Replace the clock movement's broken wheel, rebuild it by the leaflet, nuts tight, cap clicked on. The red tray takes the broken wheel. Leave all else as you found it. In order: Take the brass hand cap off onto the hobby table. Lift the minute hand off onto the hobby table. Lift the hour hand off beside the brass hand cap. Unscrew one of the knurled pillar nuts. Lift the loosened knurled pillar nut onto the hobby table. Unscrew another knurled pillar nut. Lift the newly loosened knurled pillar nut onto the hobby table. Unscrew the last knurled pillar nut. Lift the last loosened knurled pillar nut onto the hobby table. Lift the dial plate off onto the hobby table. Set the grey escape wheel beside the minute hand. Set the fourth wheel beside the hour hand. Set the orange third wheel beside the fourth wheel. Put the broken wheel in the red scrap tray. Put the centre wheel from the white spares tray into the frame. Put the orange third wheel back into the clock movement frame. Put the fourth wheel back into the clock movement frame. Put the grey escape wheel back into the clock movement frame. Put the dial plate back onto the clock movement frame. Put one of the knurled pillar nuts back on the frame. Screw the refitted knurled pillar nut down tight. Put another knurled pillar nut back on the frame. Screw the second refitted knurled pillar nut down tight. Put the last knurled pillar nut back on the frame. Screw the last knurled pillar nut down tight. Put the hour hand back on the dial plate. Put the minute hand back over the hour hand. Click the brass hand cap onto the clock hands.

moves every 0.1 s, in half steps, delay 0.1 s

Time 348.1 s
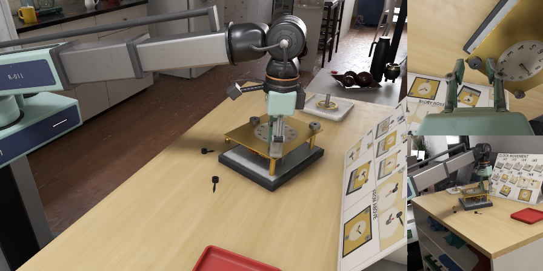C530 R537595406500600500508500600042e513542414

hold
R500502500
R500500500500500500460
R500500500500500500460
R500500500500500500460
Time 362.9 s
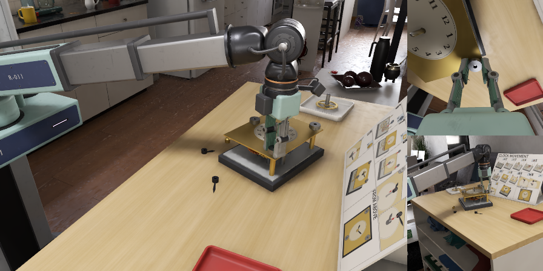C530 R537596406500600500552500415024e513544414

R500500500501336502500
R500500500500338500500
R500500500500338500500
R500500500500338500500
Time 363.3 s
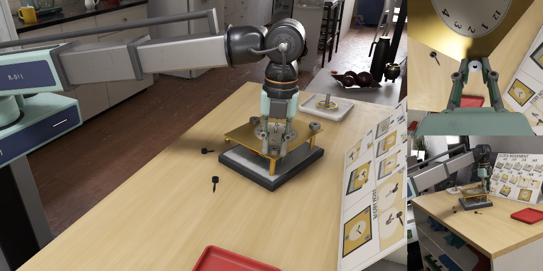C530 R537596406500600500599500488024e513544414

R500500500500338500500
R500500500500346500510
R500500500500386500500
hold
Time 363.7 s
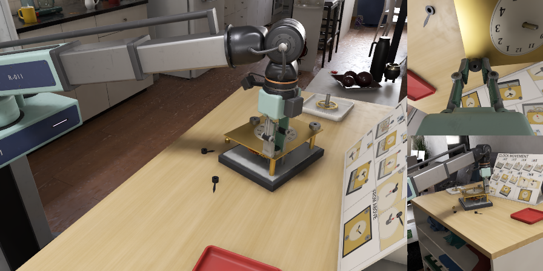C530 R537596406500600500572500569024e513544413

R500500500498472501500
hold
hold
hold
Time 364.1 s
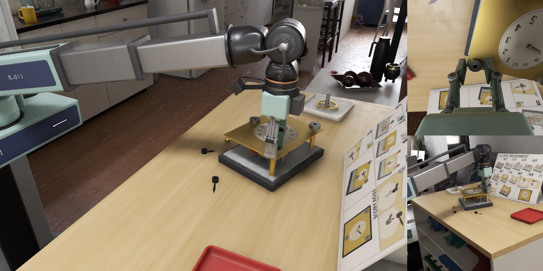C530 R537596406500600500550500586034e513544414

hold
R500500500500550500500
R500500500500600500500
R500500500500640500500
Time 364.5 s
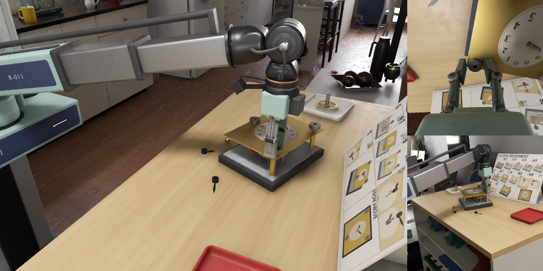C530 R537596406500600500560500580034e513544414

R500500500500654500500
R500500500500660500500
R500500500500662500500
R500500500500662500500
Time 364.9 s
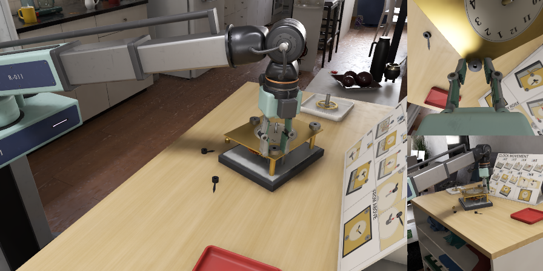C530 R537596406500600500600500509034e513544414

R500500500500662500500
R500500500500662500500
R500500500500664500500
R500500500500664500500
